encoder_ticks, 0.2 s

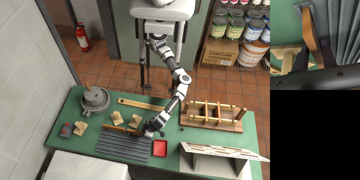R joints -43 82 79 68 -103 -86 66, 868 1 63, 0 -45 -89, 100 -1 1, 26. Torso joints 668. Base. Camera 1382 144 1321, -55 -17 -82, -22 97 -6
1564,2980,2946,2823,880,1071,2797,26,668,0,0,2048

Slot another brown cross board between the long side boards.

1564,2981,2946,2823,880,1071,2797,1,668,0,0,2048
